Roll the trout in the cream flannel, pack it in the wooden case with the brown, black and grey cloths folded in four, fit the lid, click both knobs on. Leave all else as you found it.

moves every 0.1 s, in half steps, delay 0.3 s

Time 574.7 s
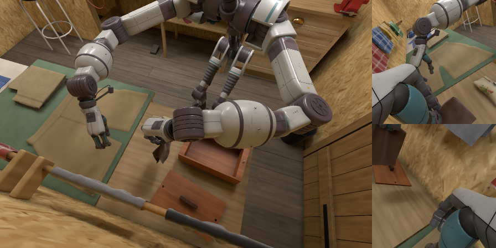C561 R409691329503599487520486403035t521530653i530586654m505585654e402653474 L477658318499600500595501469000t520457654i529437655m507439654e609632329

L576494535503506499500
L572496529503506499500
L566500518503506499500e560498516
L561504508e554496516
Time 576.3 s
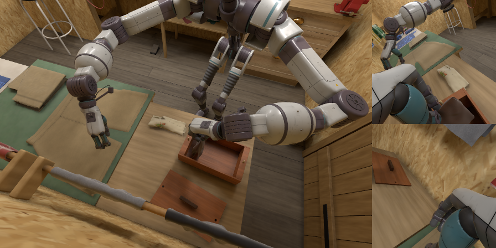C561 R409691329503599487520486403035t521530653i530586654m505585654e402653474 L515681328500600501592500460000t521457654i529437655m507439654e646639339

L500500500
hold
hold
hold
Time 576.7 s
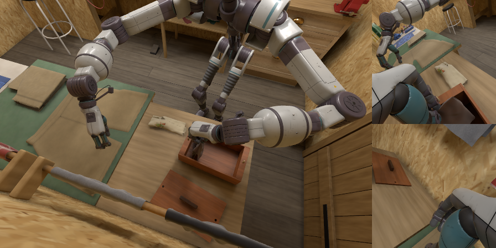C561 R409691329503599487520486403035t521530653i530586654m505585654e402653474 L515685328500600501592500460000t521457654i529437655m507439654e646640339

hold
hold
hold
hold
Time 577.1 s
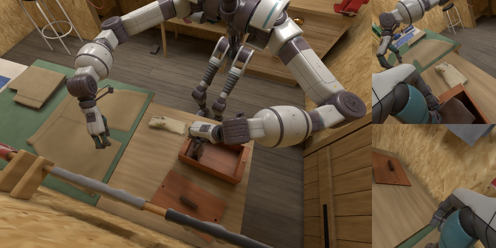C561 R409691329503599487520486403035t521530653i530586654m505585654e402653474 L515684328500600501592500460000t521457654i529437655m507439654e646640339

hold
hold
L504510500499500502500
L510520497500500504500
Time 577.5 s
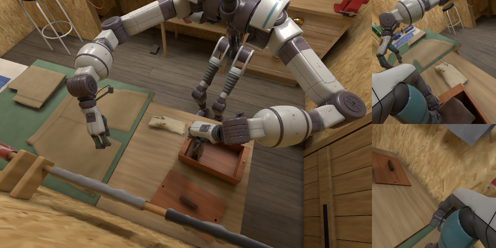C561 R409691329503599487520486403035t521530653i530586654m505585654e402653474 L515684328500600501592500460000t521457654i529437655m507439654e646640339

L513524494502500505500
L516524491502500505500
L521526491503500508500e527500512
L525528490503500508500
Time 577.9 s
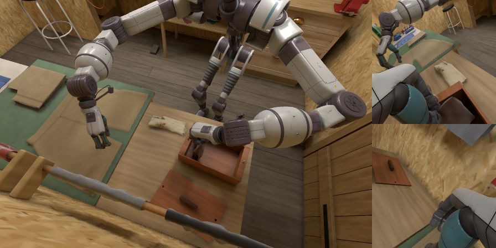C561 R409691329503599487520486403035t521530653i530586654m505585654e402653474 L517688327497600502591503460000t521457654i529437655m507439654e649642341

L528528489503500510500
L530530488505500510500
L531532486505500510500
L532532484505500510500
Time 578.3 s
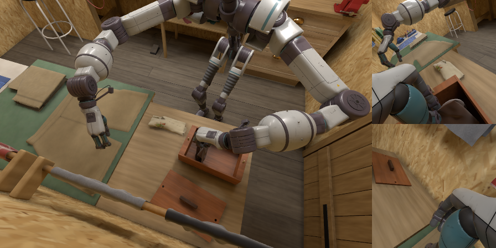C561 R409691329503599487520486403035t521530653i530586654m505585654e402654474 L522695325491599504591510460000t521457654i529437655m507439654e655643344

L531532486505500510500
L533532487505500510500
L533532487505500510500
L533530487505500510500
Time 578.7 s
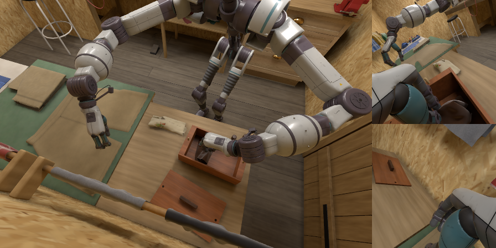C561 R409691329503599487520486403035t521530653i530586654m505585654e402654474 L528701322484598507590518460000t521457654i529437655m507439654e662645348

L528526487505500510500
L528524487505498508500
L528524489503500508500
L525522490503500508500
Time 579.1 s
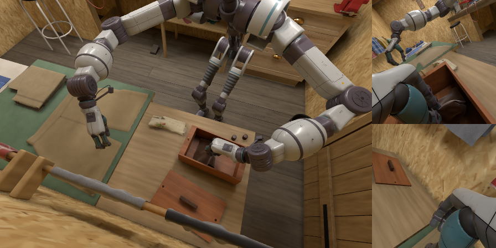C561 R409691329503599487520486403035t521530653i530586654m505585654e402654474 L535708319475596511588527461000t521457654i529437655m507439654e667646352

L521518491503500508500
L518514492502500505500
L510508495501500503500
hold
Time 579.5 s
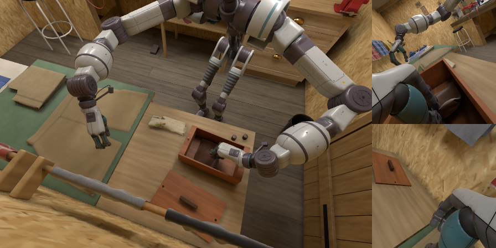C561 R409691329503599487520486403035t521530653i530586654m505585654e402654474 L540711317470594513587533462000t521457654i529437655m507439654e670647354

L500500500
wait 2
Lt505466486i499522490m500508495
Lt503484494i500504497m499495498
Lt501506499i500485500m499482501
Lt500514500i500484499m499477501
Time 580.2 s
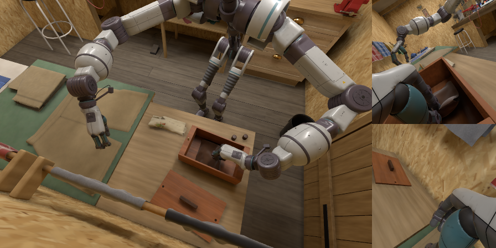C561 R409691329503599487520486403035t521530653i530586654m505585654e402654474 L541713317469594514586534462000t521457654i530437655m507439654e670647355

Lt500519501i500479499m499481501
Lt500511501i500487500m500491500
Lt500503500i500494500
hold
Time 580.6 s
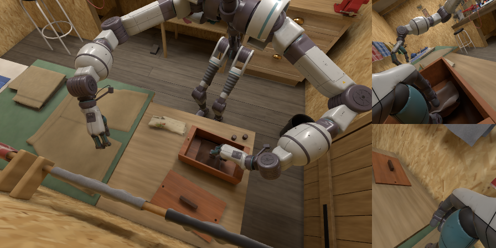C561 R409691329503599487520486403035t521530653i530586654m505585654e402654474 L541713317469594514586534462034t521470653i530416654m506414655e670647355

hold
L502498501
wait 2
L501500498
L501498498
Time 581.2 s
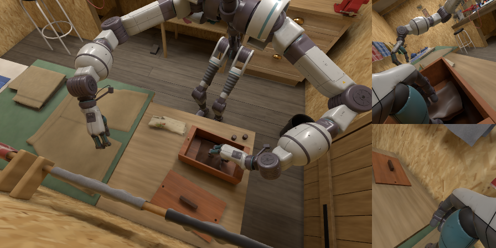C561 R409691329503599487520486403035t521530653i530586654m505585654e402654474 L541712317469594514586534462037t521470653i530413654m506413655e671647355

hold
hold
hold
L500498500
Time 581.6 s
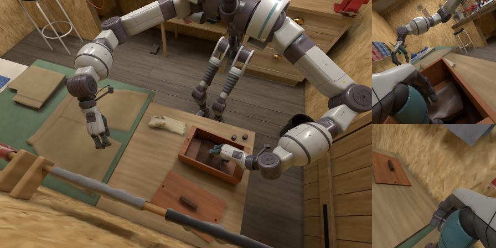C561 R409691329503599487520486403035t521530653i530586654m505585654e402654474 L541712316469594514586534462037t521470653i530413654m506413655e671647355

hold
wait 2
L503482499501500498500
L505462498500500496500e504478500
L503446497498498495500
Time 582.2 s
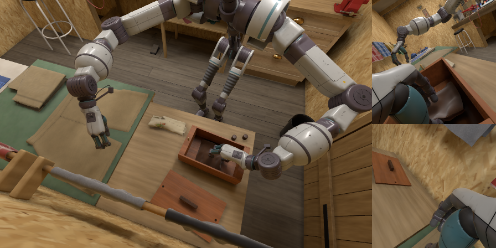C561 R409691329503599487520486403035t521530653i530586654m505585654e402654474 L541712316469594514586534462037t521470653i530413654m506413655e671647355

L501440498497496492500
L498436499497492492500
L497432497497488492500
L497434497497488490500
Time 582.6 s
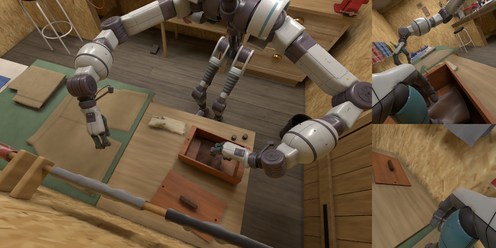C561 R409691329503599487520486403035t521530653i530586654m505585654e403653474 L542699316473596511589529464037t521470653i530413654m506413655e672642355

L497436497497490490500
L497444497498490493500
L498456495500492496500
L499476497499496497500
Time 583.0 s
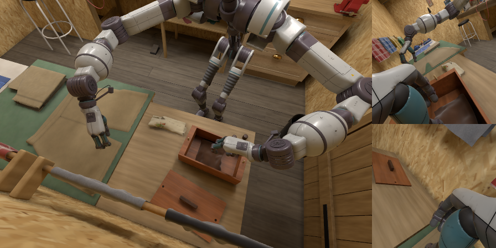C561 R409691329503599487520486403035t521530653i530586654m505585654e402653474 L542687315478597507593523470037t521470653i530413654m506413655e674638356

L498492499
hold
hold
R510486497497500501500t500498500i500502500m500503500 L503486493499494502500t500502500i500498500m500498500
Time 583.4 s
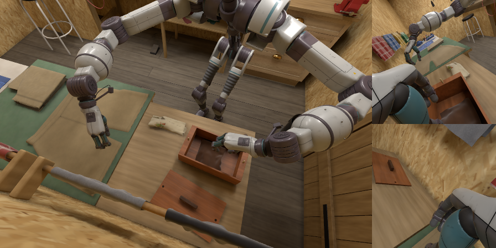C561 R409691329503599487520486403035t521530653i530586654m505585654e402653474 L542681315480598506594520474037t521470653i530413654m506413655e674636356

R522470493494500500500t500496500i500505500m500505500 L506472485500488504500t500504500i500496500m500497500
R531458492494502500500t500496500i500504500 L507462481500484506500m500497500
R533458493494502500500 L507462481500482506500
R534456489493502497500 L508458479499480508500
R537456488493504497500 L508456478499480508500
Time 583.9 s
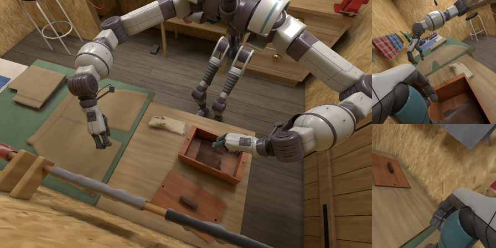C561 R413686328503599483520483403042t521527653i530590654m505590654e402652474 L542676312477597505595523481043t521473653i530410654m506411655e676635357

R539452487492504499500e498482495 L507454475499478508500
R543448488492502499500 L507452475499476508500
R545446489492502499500 L508450473497476507500
R548444486490502498500 L508448473499476508500
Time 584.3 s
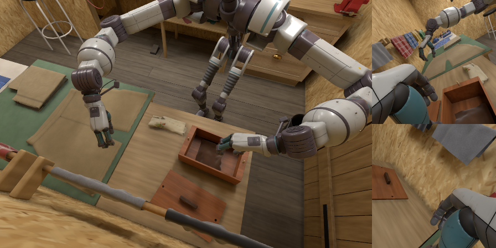C561 R421675325504597478517477404044t521526653i530590654m505590654e402650473 L544666307471596500596529496044t521474653i530409654m506410655e680631360

R551442485490504498500 L509446471498474510500
R551442483490504498500 L508446469498472510500
R556440483490504498500e503482480 L508444469498472510500
R556440483490504498500e504480478 L508444467498472510500
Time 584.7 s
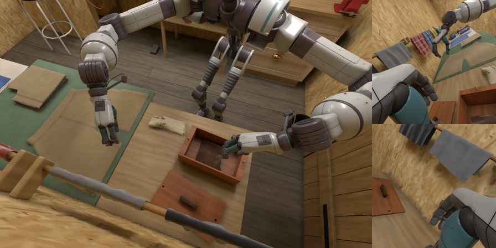C561 R430664323504596472515471405044t521526653i530590654m505590654e402647471 L545656301467594495593534512044t521474653i530409654m506410655e683628364

R558438483488504498500e507484477 L508444467496472509500
R561436480488504498500 L508444467495474509500
R564436477487504500500 L508440467492478510500
R564436473487504500500 L510440467492480510500
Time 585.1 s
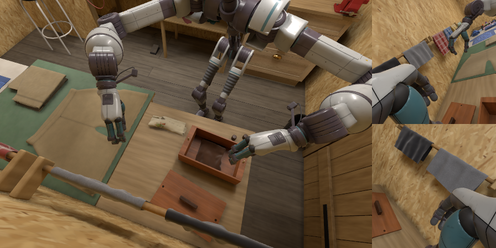C561 R442651319504593464512464407044t521526653i530590654m505590654e403643466 L547643294462591487586540531044t521474653i530409654m506410655e685626366

R565432469485504499500 L512440468492480510500
R566430467485504499500 L512436468492478510500
R567432463485504501500e524476449 L510438467492478510500
R566434461485504501500 L509440469490480509500
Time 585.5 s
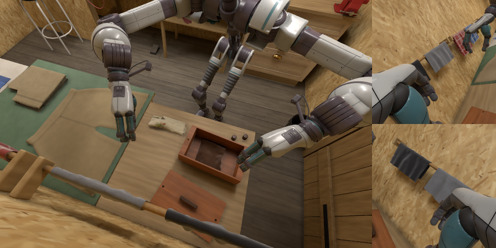C561 R458634312504589454508454412044t521526653i530590654m505590654e407640457 L549628285458587475576549544044t521474653i530409654m506410655e686625366

R563438458487504500500 L508444467491480507500e495494492
R561442457487506500500 L506446466493480508500e493494491
R557444455485506501500 L505452465492480510500e490498488
R555452457485504499500 L502458467492480510500e489500485
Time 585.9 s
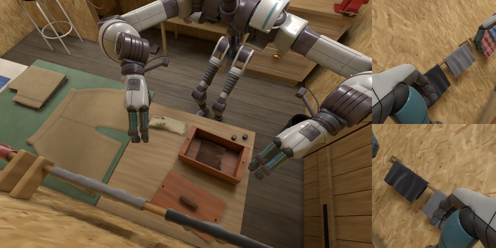C561 R470621305503584446505446416044t521526653i530590654m505590654e413635445 L551616279457583465566556551044t521474653i530409654m506410655e685624365

R551456455485504499500 L498462465493480508500
R547460456487504500500 L496468466491482507500
R542468456487506500500 L493478463493482508500
R538474457486508497500 L489482462494484511500
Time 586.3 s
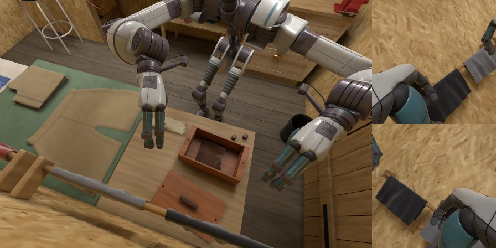C561 R483609295502579438502438421044t521526653i530590654m505590654e422633433 L552605271457578455554562557044t521474653i530409654m506410655e681624362

R532480450487512495500e543508459 L488486459494484511500
R526482443488512493500e549504454 L487488456494486511500
R523482440488512493500e550504457 L487490455494486511500
R517486438488512493500e552506458 L487492455494486511500
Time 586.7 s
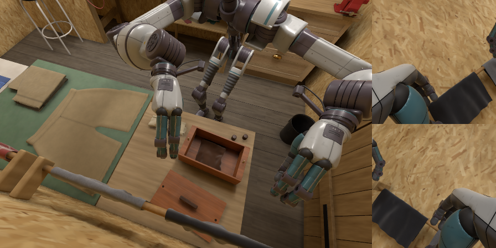C561 R492602285500573432497432427044t521526653i530590654m505590654e432633423 L551600262459573446542568560044t521474653i530409654m506410655e676625357

R514488439489512494500e554504458 L485494456494488511500
R511490442489510494500e550504463 L484496458495488509500
R510490446489510494500 L487498461495488507500
R507494453491508496500 L487498465497490507500
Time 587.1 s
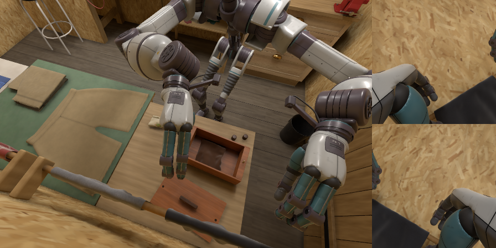C561 R497598269497567426485427434044t521526653i530590654m505590654e443633414 L547597251458567439529574561044t521474653i530409654m506410655e670627352

R506498472494504498500 L493498480
R501500492 L498500493497498501500
hold
hold
